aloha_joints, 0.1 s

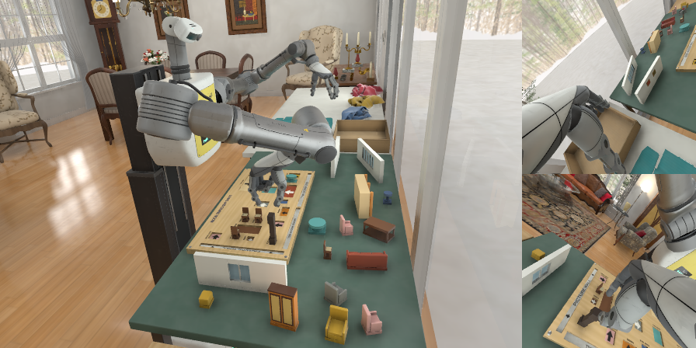R joints 92 80 -103 103 -54 99 36, 421 -339 150, -3 1 -100, -100 3 3, 19, tips 15 26 134, 17 76 136, 7 47 80, -11 44 71. L joints -6 81 34 115 99 -83 -8, 473 540 236, 0 0 -100, -87 50 0, 104, tips 9 10 133, 25 -112 135, 7 -113 135, -11 -113 131. Torso joints 639. Base. Camera 645 -1125 596, -26 87 -41, 96 25 -8
[-0.097, 1.414, 0.588, 2.003, 1.725, -1.442, -0.136, 1.00, 0.009, 0.010, 0.133, 0.025, -0.112, 0.135, 0.007, -0.113, 0.135, -0.011, -0.113, 0.131, 1.607, 1.392, -1.800, 1.803, -0.943, 1.727, 0.621, 0.18, 0.015, 0.026, 0.134, 0.017, 0.076, 0.136, 0.007, 0.047, 0.080, -0.011, 0.044, 0.071, 0.639, 0.000, 0.000, 0.000]

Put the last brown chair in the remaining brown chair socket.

[-0.096, 1.415, 0.590, 2.002, 1.727, -1.444, -0.135, 1.00, 0.009, 0.010, 0.133, 0.025, -0.112, 0.135, 0.007, -0.113, 0.135, -0.011, -0.113, 0.131, 1.595, 1.293, -1.799, 1.615, -0.964, 1.763, 0.534, 0.19, 0.015, 0.026, 0.135, 0.017, 0.076, 0.135, 0.007, 0.047, 0.080, -0.011, 0.044, 0.071, 0.638, 0.000, 0.000, 0.000]
